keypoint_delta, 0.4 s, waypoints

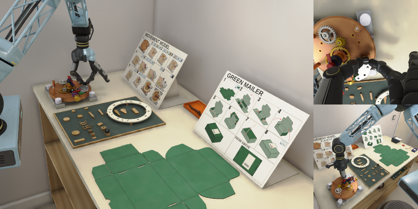R -335 718 1568, -1 100 0, 95 1 32, 12, tips 0 -18 175, 30 113 167, 0 17 178, -30 112 167. Base. Camera 804, 2 47 88, 100 -5 0

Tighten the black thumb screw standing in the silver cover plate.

R499500501514500521490500483t500504499i500506496m500494498r500501498 B500500500
